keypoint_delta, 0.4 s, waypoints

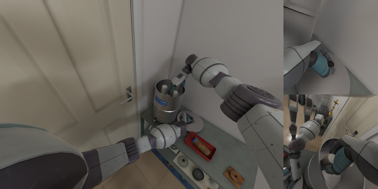R 262 538 620, 1 100 1, -91 1 -42, 55, tips 22 21 153, 30 96 155, 6 96 155. L 457 815 571, 82 54 20, 23 0 -97, 11, tips 22 -36 153, 23 -80 154, 9 -56 78. Base. Camera 857, 0 67 74, 100 0 0

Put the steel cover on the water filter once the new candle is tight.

R500502500490500495510500505t500505500i500493500m500494500 L501500500497500511502500489t504471490i505528490m500500500 B500500500
